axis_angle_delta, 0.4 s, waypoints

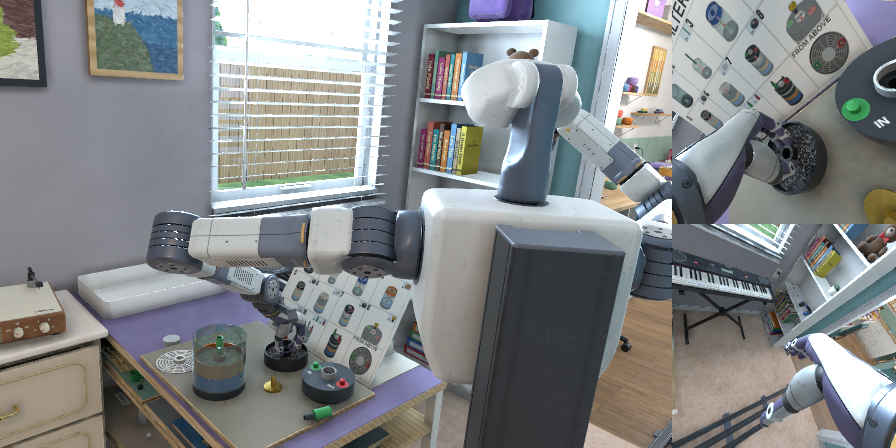R 606 -179 490, 0 0 -100, 100 0 0, 96, tips 15 -12 123, 21 106 124, 4 106 125, -13 107 122, -28 104 102. L 462 391 48, 9 10 -99, -74 67 0, 23, tips 15 -26 125, 24 -64 126, 6 -66 125, -10 -40 66, -22 -39 59. Camera -760 261 710, 97 2 -26, 4 -100 7

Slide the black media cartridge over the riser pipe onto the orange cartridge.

right position: 0.0 0.0 0.0; rotation: -0.06 -0.04 -1.00 0.1
left position: -0.2 0.2 2.4; gripper: 0.7; thumb: 0.1 -1.3 -0.4; index: -0.1 0.7 -0.2; middle: 0.0 0.5 -0.2; ring: 0.0 0.0 -0.5; little: 0.1 0.0 -0.3
